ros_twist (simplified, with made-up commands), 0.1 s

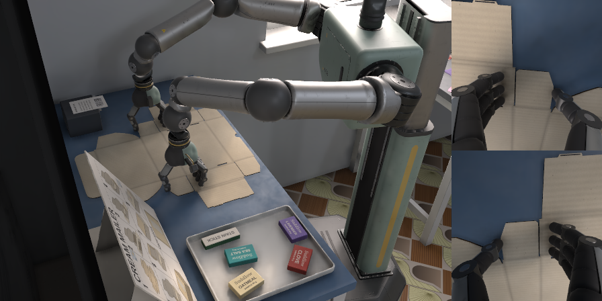R 673 -215 819, -4 -1 -100, -96 -26 4, 75, tips 0 -49 145, 23 44 146, 0 44 146, -23 44 146. L 590 97 819, -4 -1 -100, 97 26 -4, 78, tips 0 51 145, 23 -44 146, 0 -44 147, -23 -44 147. Base. Camera 669 1206 1820, -14 -77 -62, -99 17 1

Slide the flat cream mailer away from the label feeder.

right_twist: {linear: {x: -0.073, y: -0.018, z: -0.001}, angular: {x: 0.00, y: 0.00, z: 0.00}}
right_gripper: {position: 0.059}
right_thumb: {thumb_x: 0.000, thumb_y: 0.015, thumb_z: 0.000}
right_index: {index_x: 0.000, index_y: 0.000, index_z: 0.000}
right_middle: {middle_x: 0.000, middle_y: 0.000, middle_z: 0.000}
right_ring: {ring_x: 0.000, ring_y: 0.000, ring_z: 0.000}
left_twist: {linear: {x: -0.068, y: -0.014, z: 0.000}, angular: {x: 0.00, y: 0.00, z: 0.00}}
left_gripper: {position: 0.061}
left_thumb: {thumb_x: 0.000, thumb_y: -0.044, thumb_z: -0.001}
left_index: {index_x: 0.000, index_y: 0.020, index_z: 0.000}
left_middle: {middle_x: 0.000, middle_y: 0.020, middle_z: 0.000}
left_ring: {ring_x: 0.000, ring_y: 0.020, ring_z: 0.000}
cmd_vel: {linear: {x: 0.000, y: 0.000}, angular: {z: 0.00}}
